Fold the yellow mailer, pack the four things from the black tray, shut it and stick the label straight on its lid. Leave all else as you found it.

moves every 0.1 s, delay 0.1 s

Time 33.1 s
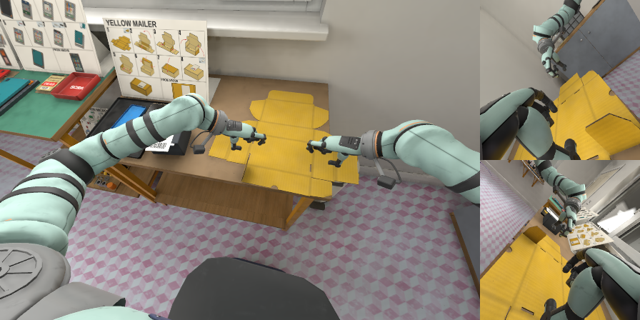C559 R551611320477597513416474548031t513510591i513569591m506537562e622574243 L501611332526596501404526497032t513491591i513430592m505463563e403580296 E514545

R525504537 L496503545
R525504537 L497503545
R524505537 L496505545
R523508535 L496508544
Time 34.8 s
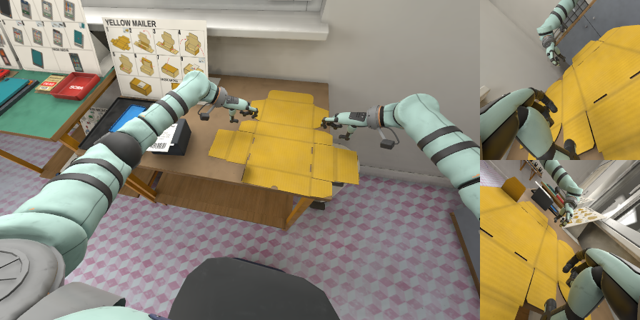C559 R570623349478597513416474549031t513510591i513569591m506537562e605579261 L498623367525597501403526497032t513491591i513430592m505463563e427580306 E514545

hold
hold
R497512500 L498511499
R495523500 L497523499500501500500
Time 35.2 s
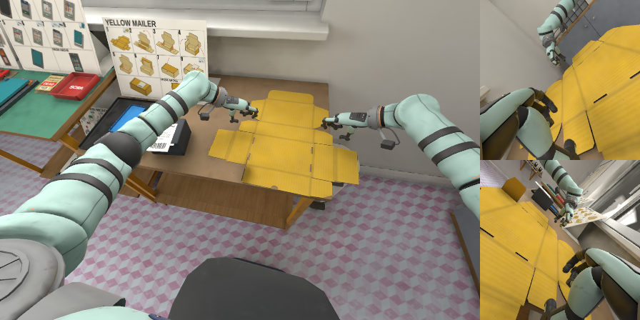C559 R570624348478597513416474549031t513510591i513569591m506537562e606579261 L498624367526597501403526497032t513491591i513430592m505463563e427580306 E514545

R497520500 L498521499
R499512499 L500512499
R499505498 L500504498
hold
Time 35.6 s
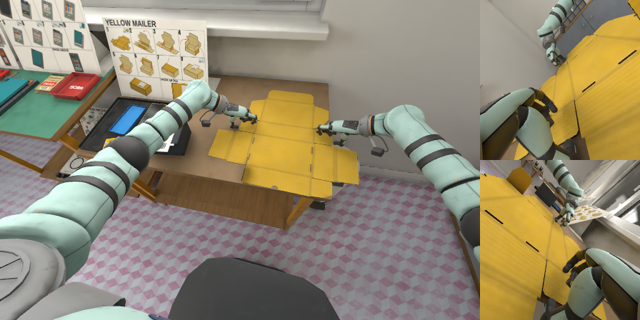C559 R569632349478597513416474548031t513510591i513569591m506537562e602583262 L498631367525597501403525498032t513491591i513430592m505463563e431583305 E514545

hold
hold
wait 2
R500498501
hold
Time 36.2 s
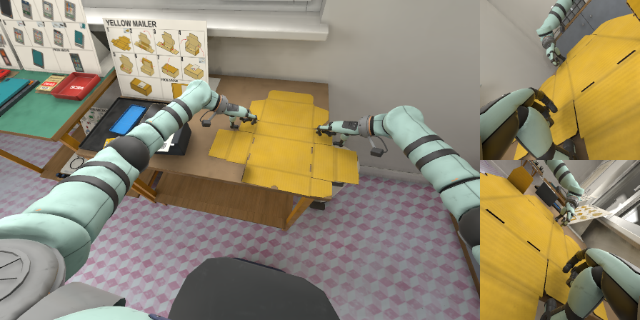C558 R569632349478597513416474549031t513510591i513569591m506537562e601583263 L498632367525597501403525498031t512491591i513430592m505463563e431583306 E514545

R499498500
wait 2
R497497500 L503501498t501501500
R494495500 L505501497
R493496500 L506501497
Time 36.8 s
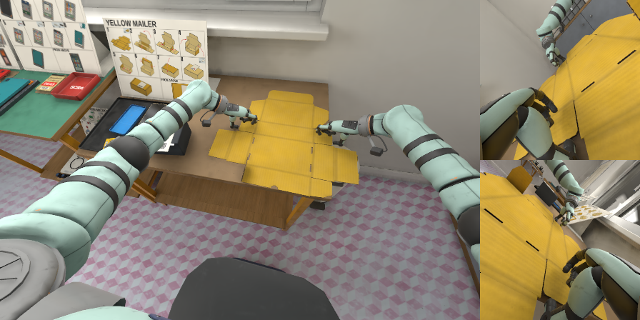C559 R568632349478597513416474549031t513510591i513569591m506537562e601583263 L498631367525597501403525498032t512491591i513430592m505463563e431583306 E514545

R495497501 L506501497
R495498501 L506501497
R495498500 L505501497
R496497500 L505499497t502497499
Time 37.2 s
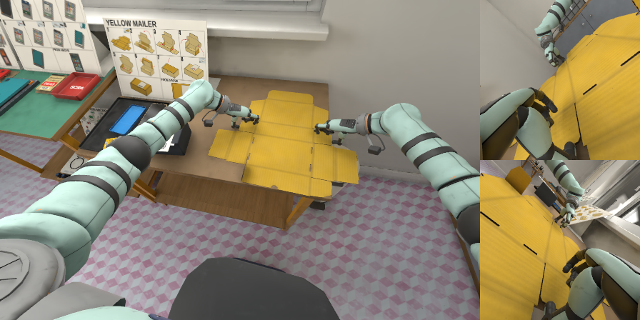C558 R567631350478597513416475549033t512507591i513569591m506537562e601583264 L499631367524597501403524498034t512494591i513430592m505463563e432583306 E514545

R496495500t502503499 L504496497t502496499
R495492500t502504499 L505493497t502495499
R496490500t502505499 L507490496
R504492497 L516490493t502493498
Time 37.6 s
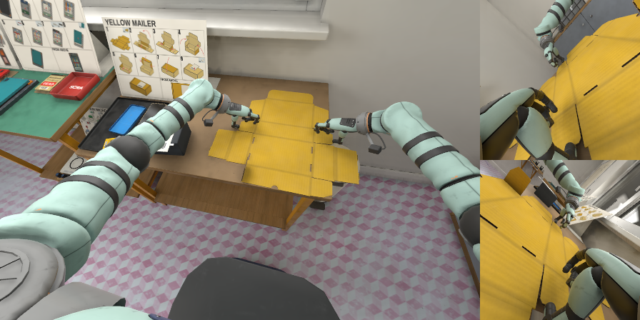C559 R567630349478597513416475548034t511506592i513569591m506537562e601582263 L500630367525597501403525498035t512495592i513430592m505463563e431583305 E514545

R512496495t503506498 L524493492
R510505496t504506498 L521493493t503492497
R503511498t504507497 L514491495t503492497
R497508499 L512488496t503491496
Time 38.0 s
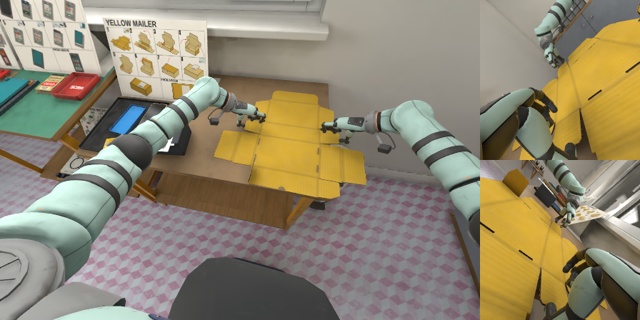C559 R572629349478597513416475548033t511507592i513569591m506537562e603581262 L505627365524597501403524498035t512494592i513430592m505463563e433582306 E514545

Rt504507497 L514486495
R494499500 L517487494t502491496
Rt505506497 L519491493
R495500501t505506497 L520496493t502496498
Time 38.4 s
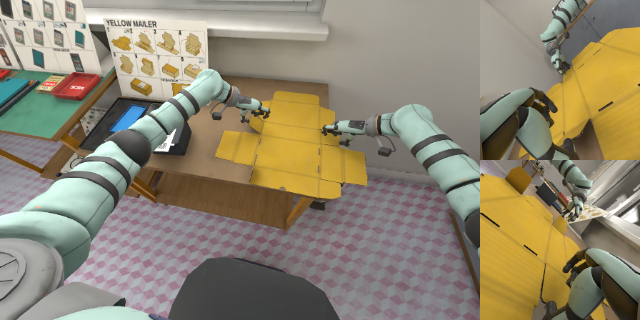C558 R573631348478597513416475548031t511509591i513569591m506537562e603582262 L509621365524597501403524498029t513489590i513430592m505463563e433580308 E514545

L519500494t502500499
R496500502 L518505495500500496500t502505501
R497499501500501500500 L517509495500500494500t502507502
Rt500498499 L516503494500499492500t500507501
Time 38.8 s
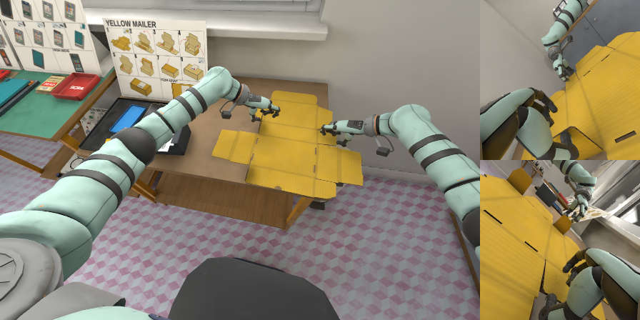C559 R572632348478597513416474548026t516515589i513569591m506537562e602583262 L517619362526597501403526498024t515483589i513430592m505463563e437580308 E514545

R500497497t499497500 L515501492500499491500t499506500
Rt498496500 L514502493501500491500t499505500
Rt498495500 L512505495501500491500t499504500
R500499499t498496500 L509507496500500493500t499503499
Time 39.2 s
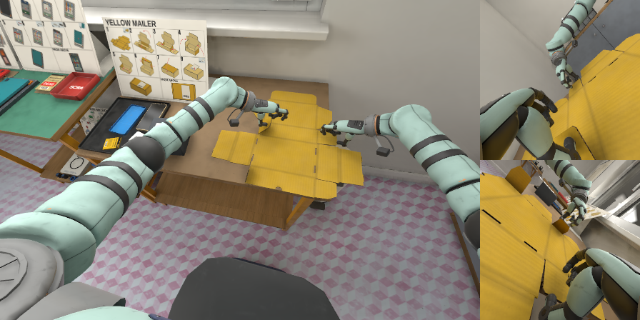C559 R572631348478597513417474549027t515513590i513569591m506537562e602583262 L524621360538593501407538498031t514490591i513430592m505463563e440585305 E514545

Rt498496500 L505503497500500496500
R501498498501500501500t499498500 L496487496500500502500
R502498498502500502500 L490471493500500508500t499501499
R502497497502500503500 L490470488500500512500e480476513
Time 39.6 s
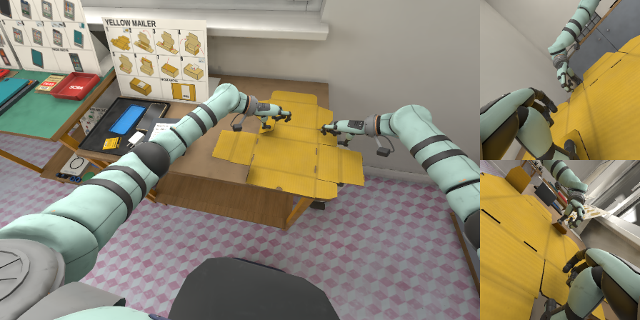C559 R572631348477596514417473549031t513509591i513569591m506537562e602583261 L526621359542591501409542498032t513492591i513430592m505463563e441587304 E514545

R502497497501500503500 L495477481500501514500t500500499
R502498498501500502500 L504489471500503511500t500499500
R502498498502500503500 L513501463499506507500
R503498498502500503500 L518511462499507504500
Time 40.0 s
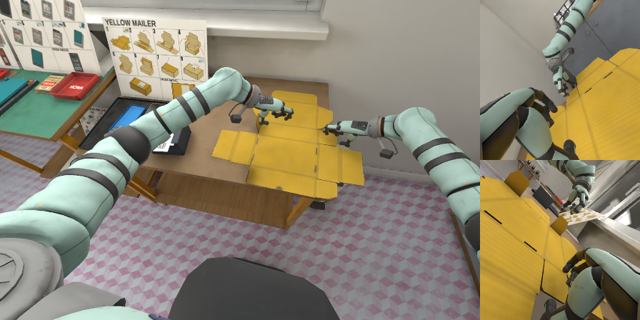C559 R574631348473595516418469548031t513509591i513569591m506537562e603584260 L524612351525597501403525500032t513491591i513430592m505463563e433578308 E514545

R503498498502500502500 L520519466500506503500
R502498498502500503500 L519527474500504501500
R502497498 L518530481
R501498498501500501500 L510520489
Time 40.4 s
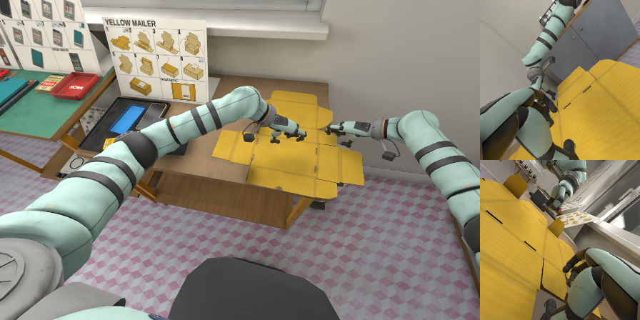C559 R575631347469593518420464547031t513509591i513569591m506537562e603585259 L533621337521598499403521508031t512491591i513430592m505463563e437583306 E514545

hold
L499499499
hold
R499498499
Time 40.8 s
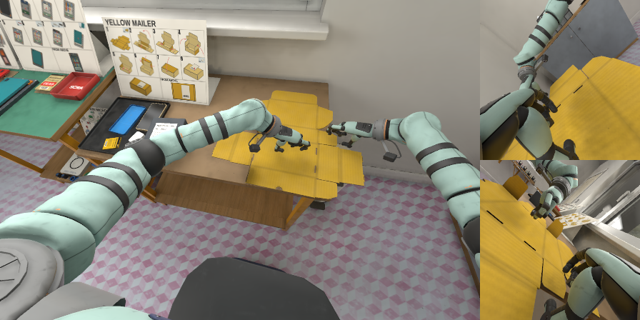C559 R575631347468593519420463547031t513509591i513569591m506537562e603585259 L536626334521598498403521508031t512491591i513430592m505463563e439586305 E514545

hold
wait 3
R494504502501500502500 L495505500
R488510505502500503500 L492512500
R483508506 L495512500
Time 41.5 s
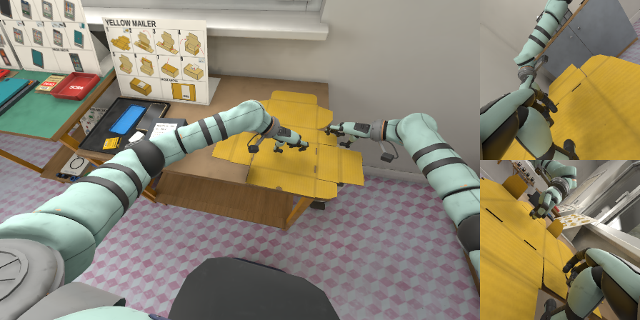C559 R573632348466592520421460546031t513509591i513569591m506537562e601586260 L534629334521598498403521508031t512491591i513430592m505463563e439586304 E514545

R481501505e490499509 L498509500
R487493502500500500500e498496505 L499504499
R495488499e503496501
R500488499499500499500
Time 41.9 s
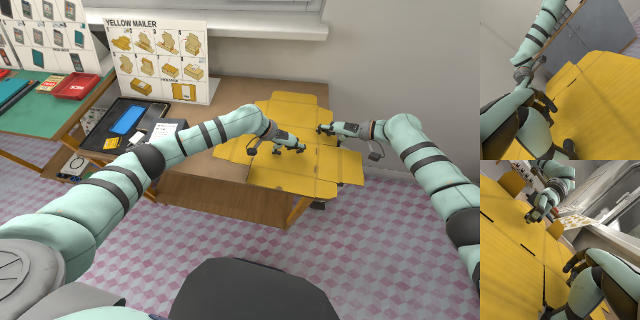C559 R568632351465591521421460546031t513509591i513569591m506537562e598586263 L534631335521598499403521508031t512490591i513430592m505463563e439588304 E514545

R500490500498500497500 Lt501501500
R496489501497500495500
R494486501497500494500 Lt501502500
R491485501497500494500
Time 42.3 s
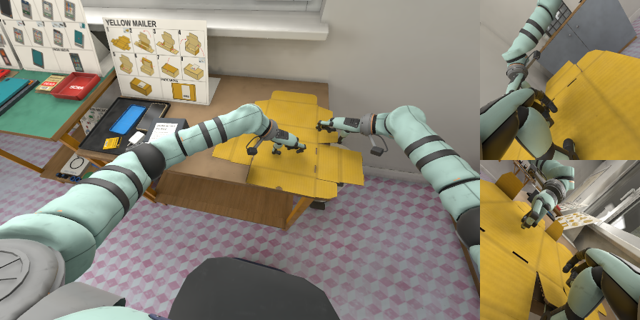C559 R567628351470594518419466547031t513509591i513569591m506537562e601584263 L534631335520598499402520508031t513490591i513430592m505463563e439588304 E514545

R489485502497500495500
R486485503497500496500
R483486504
R481488504500500500500t499500500
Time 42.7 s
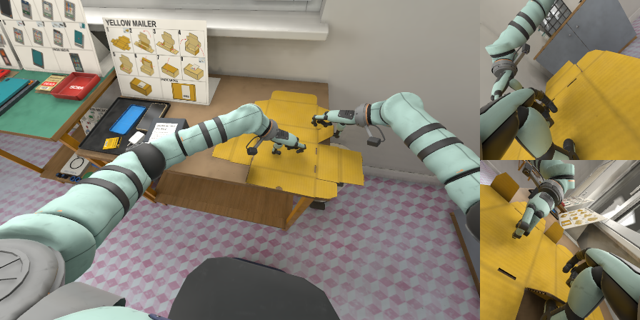C559 R562623352477596514417473549031t513509591i513569591m506537562e602579265 L534631335520598499402520508031t513490591i513430592m505463563e439588304 E514545

R481491504502500503500
R482496504503500506500 Lt501503501
R484501503504500507500
R485504503505500507500
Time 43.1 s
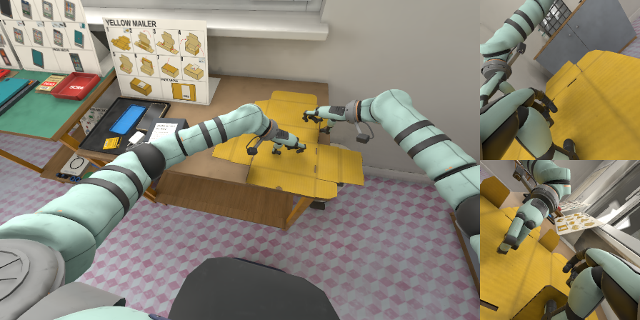C559 R554620354471594517419467548031t512509591i513569591m506537562e599580267 L534631335520598499402520508031t513490591i513430592m505463563e439588304 E514545

R486507502505500508500
R488509502504500507500
R491511502504500506500t501500500
R493511501503500505500
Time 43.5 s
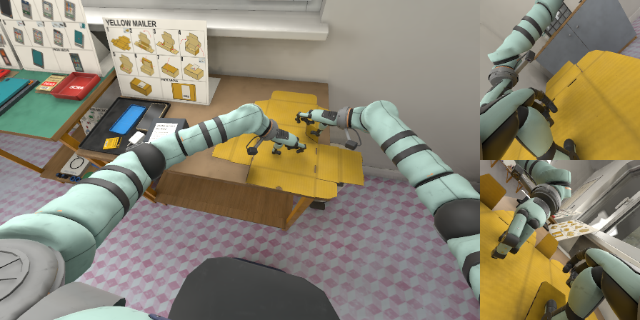C559 R548624356461589522423455545031t512509591i513569591m506537562e594585266 L534631335520598499402520508031t513491591i513430592m505463563e439588304 E514545

R497507499502500503500 Lt500503500
R506487497499500497500
R515467493495500492500
R522463486493500488500e533468497 Lt501503500
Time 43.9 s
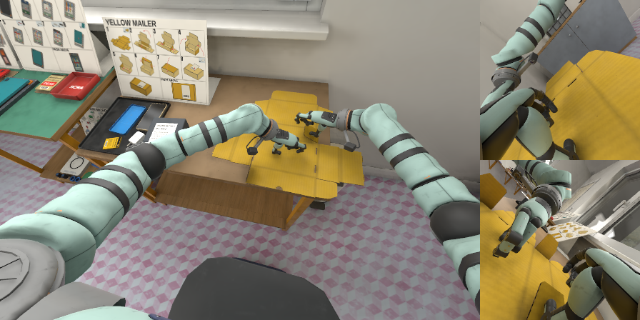C559 R549622355462589523423455545031t513509591i513569591m506537562e594587266 L534631335520598499402521508031t513490591i513430592m505463563e439588304 E514545

R524469480492500487500
R521481470494500491500
R515491461497500496500
R509499455 Lt501504499
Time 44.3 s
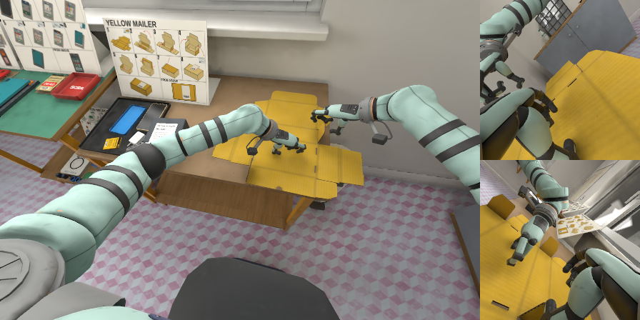C558 R559612344476596515417472549031t513509591i513569591m506537562e609576261 L534631335521598499402521508031t513490591i513430592m505463563e439588304 E514545

R505505453500499501500
R503507453500499502500
R503507453500500502500
R502511454500500503500
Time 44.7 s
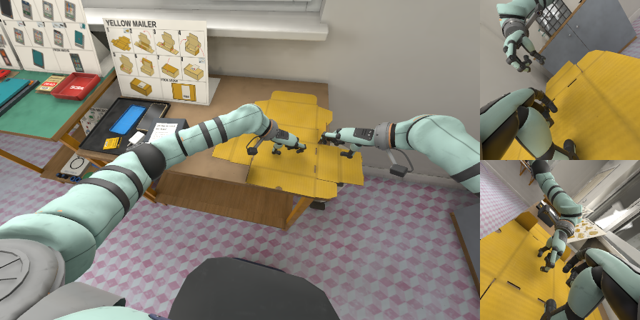C558 R561614324476596516417471548031t513509591i513569591m506537562e620576244 L534631335521598499402521508032t512491591i513430592m505463563e439588304 E514545

R502518457501499504500
R501528466502499505500e502515467
R500534475502500505500
R499523486501500503500
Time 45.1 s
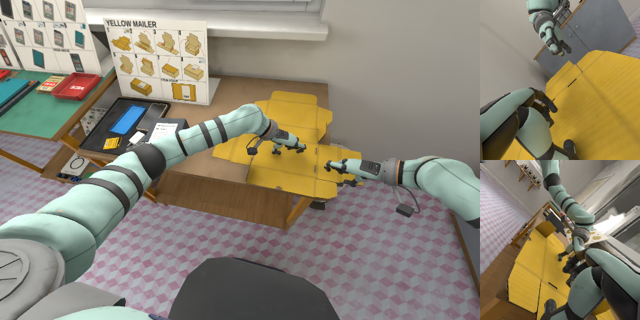C558 R562624308470594518419465547031t513509591i513569591m506537562e625579227 L534631335521598499402521508032t512491591i513430592m505463563e439588304 E514545

R499507495
hold
R499499500500500500500
R499499500
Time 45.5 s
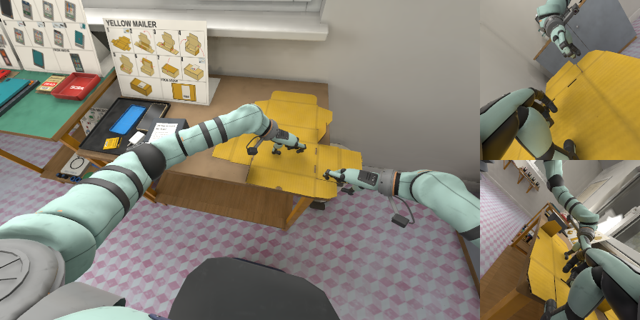C558 R562628305468593519420463547031t513509591i513569591m506537562e624583222 L534631335521598499402521508032t512491591i513430592m505463563e439588304 E514545

hold
R499500500
R498509500501500501500
R495518500502500503500
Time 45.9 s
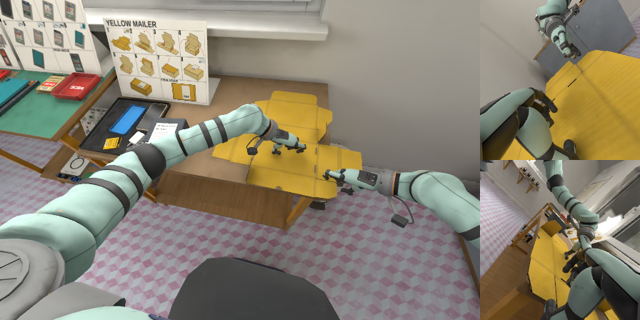C558 R562629305468593519420462547031t513509591i513569591m506537562e623584222 L534631335520598499402521508032t512491591i513430592m505463563e439588304 E514545

R490514501
R486504503
R490494502 Lt502503499
R496487501
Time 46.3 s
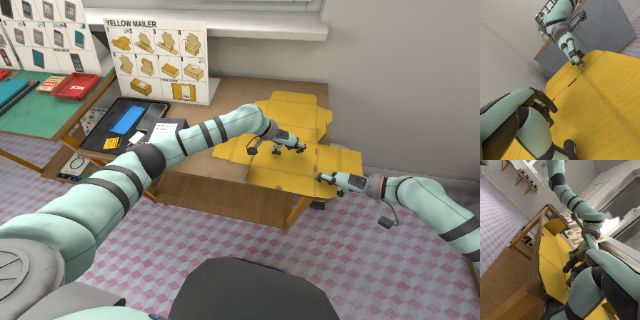C558 R558634306465591521421459546031t513509591i513569591m506537562e620589223 L534631335520598499402521508032t512491591i513430592m505463563e439588304 E514545

R497488500499500498500
R495491501498500497500
R493489502497499496500
R492487502497499494500
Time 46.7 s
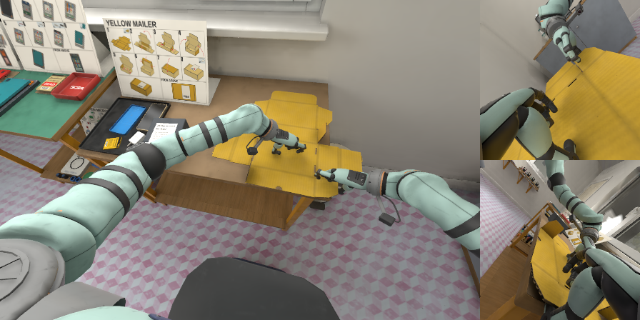C558 R556630306468593519420463547031t513509591i513569591m506537562e622586225 L534631335520598499402520508032t513491591i513430592m505463563e439588304 E514545

R490486502497500494500
R488485502497501494500
R485485503497500496500
R483486504498500498500t500501500
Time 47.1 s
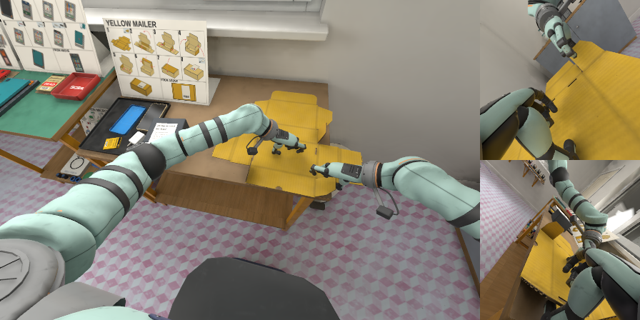C558 R552624307476596515417472549031t513509591i513569591m506537562e623580231 L534631335520598499402520508032t513491591i513430592m505463563e439588304 E514545

R481489505500500500500
R480492504502499503500
R482496504503500506500
R484500504504500507500
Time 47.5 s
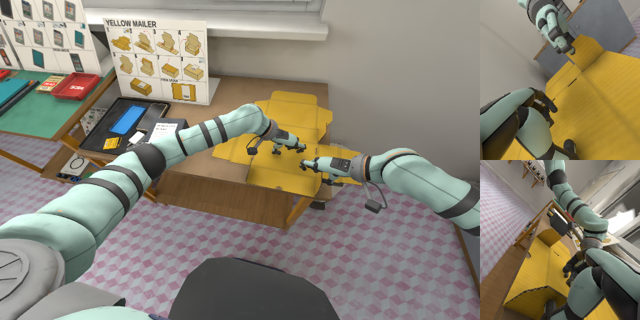C558 R544620309474595515418470548031t513509591i513569591m506537562e621580237 L534631335520598499402521508032t513491591i513430592m505463563e439588304 E514545

R485504503505500508500
R485507502505500508500
R488509502504500507500 Lt502503500
R491511502504501506500t500500499
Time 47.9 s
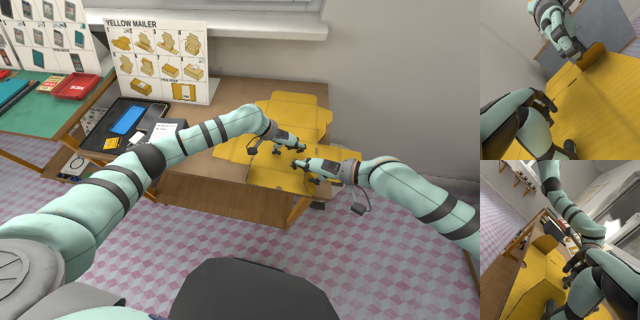C558 R538623311463591521422458545031t513510591i513569591m506537562e618587236 L534631335520598499402521508032t513491591i513430592m505463563e439588304 E514545

R493512501504501505500
R497508500
R506487499498500497500e510484507
R517465498494500491500e523460514
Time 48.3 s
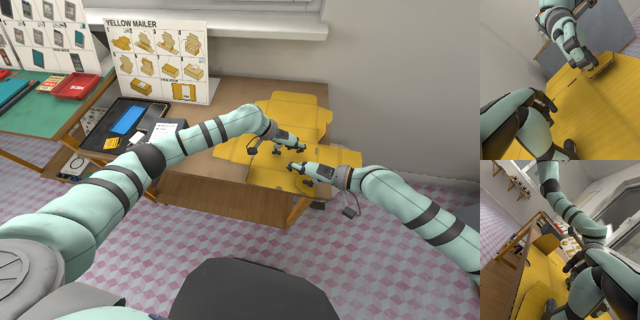C558 R536626312459588524424452544030t513510591i513569591m506537562e614593233 L534631335521598499402521508031t513491591i513430592m505463563e439588304 E514545

R529461500492500487500t500499500
R537469503492499486500
R543483507494498491500
R548496509498497497500
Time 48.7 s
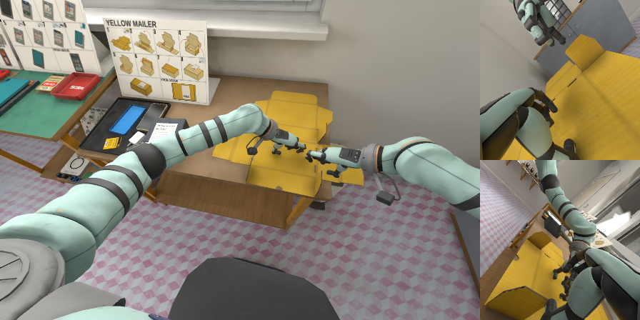C558 R551612312475596515417471548031t513510591i513569591m506537562e624575238 L534631335521598499402521508031t513491591i513430592m505463563e439588304 E514545

R551503510500495500500 Lt501503499
R550508510501495501500
R548512511501496502500
R545517511501496502500
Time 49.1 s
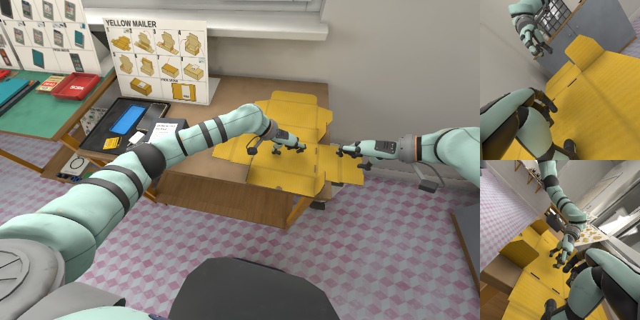C558 R573615317473595513414470542031t513509591i513569591m506537562e625573234 L534631335520598499402520508032t513491591i513430592m505463563e439588304 E514545

R534529511502497503500
R522537511502499504500
R510526506
R502508502
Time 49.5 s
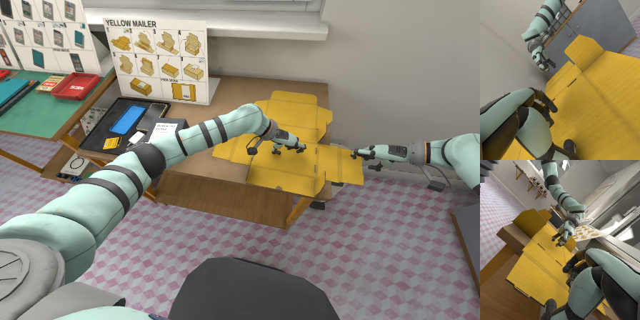C558 R586628321467593514415464538031t513509591i513569591m506537562e621581237 L534631335520598499402520508032t513491591i513430592m505463563e439588304 E514545

R499500500500501499500
hold
hold
hold
hold
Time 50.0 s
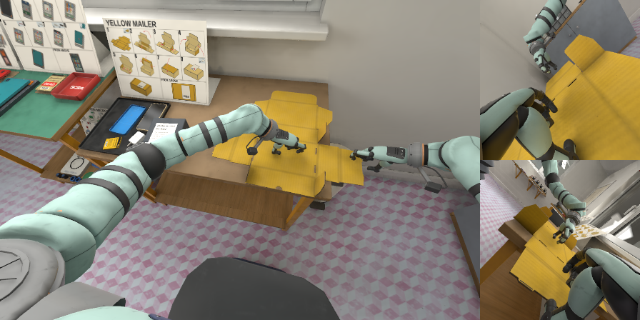C558 R586629322467593515415464539031t513509591i513569591m506537562e620582238 L534631335520598499402521508032t513491591i513430592m505463563e439588304 E514545

R499499500
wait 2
R497511500501500502500 Lt502503500
R494520501502500503500
R488514503501500502500
R483502504
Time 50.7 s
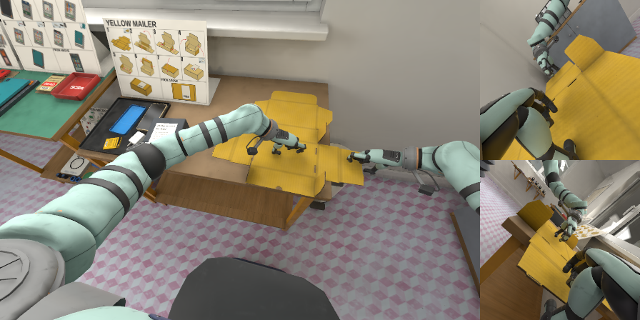C558 R585634322465592516416461538031t513509591i513569591m506537562e617586238 L534631335520598499402521508032t513491591i513430592m505463563e439588304 E514545

R487487503500500499500
R494475501499500498500
R495471501499500498500e510483503
R493470501499500498500
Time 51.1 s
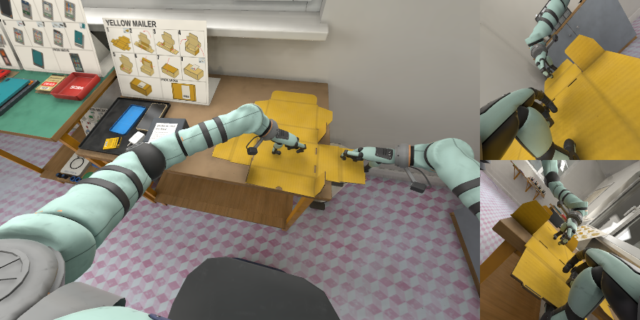C558 R580630323466593515416462538031t513509591i513569591m506537562e618584239 L534631335520598499402521508031t513491591i513430592m505463563e439588304 E514545

R489470502
R486470503
R484471503501500502500
R482474504502500504500
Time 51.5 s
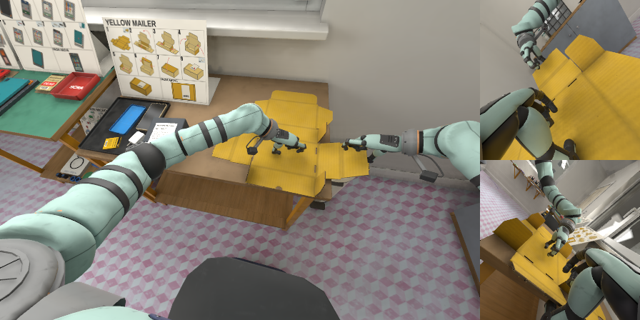C559 R576617324468593515415464539031t513509591i513569591m506537562e621577240 L534631335520598499402520508032t513491591i513430592m505463563e439588304 E514545

R480477505
R478479505501500503500 Lt501503499
R476482505501500504500
R475484506502499504500
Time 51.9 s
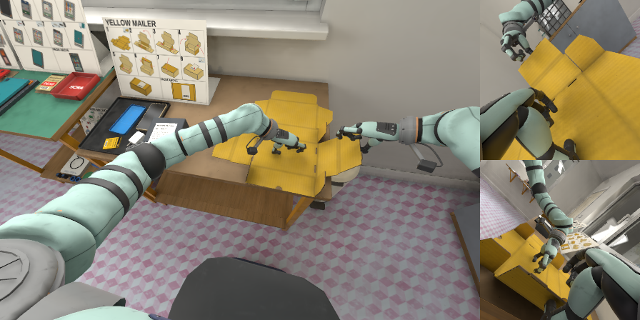C559 R568607326463592517417460538031t513509591i513569591m506537562e621575242 L534631335520598499402520508032t513491591i513430592m505463563e439588304 E514545

R474487506502500504500
R475488506502500504500
R486479503501500501500e499490509
R496471500499500496500 L498500499
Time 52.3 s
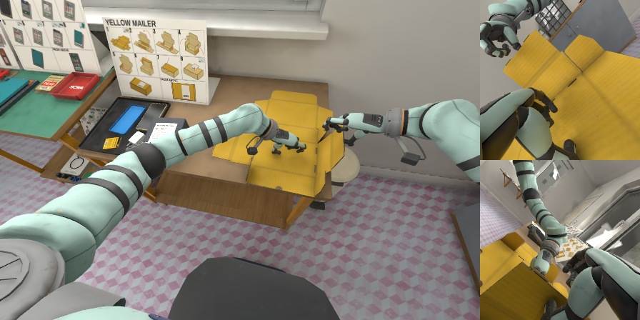C559 R557601329458589519419454536031t513509591i513569591m506537562e618576246 L534631335520598499402520508032t513491591i513430592m505463563e439588304 E514545

R495478501496500490500 L498483498
R486493503493500487500 L496464497500499500500
R472508506495500489500 L487459492500498501500t500499500
R461520508497500493500 L476466485500498501500t499498500
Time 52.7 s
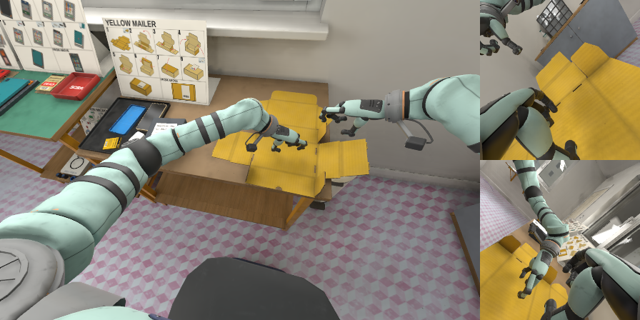C559 R554594330469594514414467539031t513509591i513569591m506537562e619566252 L533624334520598499402520507033t514493591i513430592m505463563e437584305 E514545

R457526509498500495500 L467477480499497502500
R458528509499500496500 L462487477499496503500
R463533508499500496500 L460492475499495503500
R470538507499500496500 L459494475499496504500
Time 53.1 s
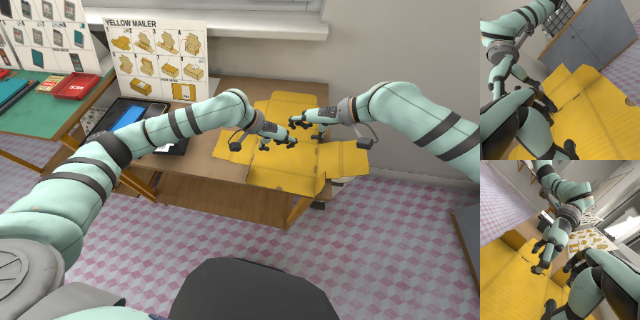C559 R537605334478597510412476540031t513509591i513569591m506537562e609570263 L520613327517598500402517502032t513491591i513430592m505463563e421578305 E514545

R482544504 L460501476499498505500
R493545500 L464508479499499506500
R499529499 L478507487499500505500
hold
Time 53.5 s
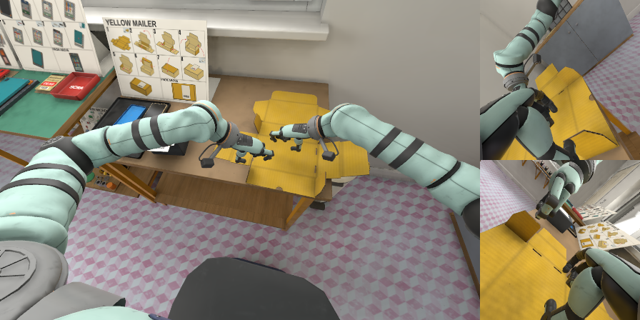C559 R528624336481598508411479540031t513509591i513569591m506537562e600579266 L503614317511599501401511497031t512491591i513430592m505463563e405575299 E514545

hold
L500500499
hold
hold
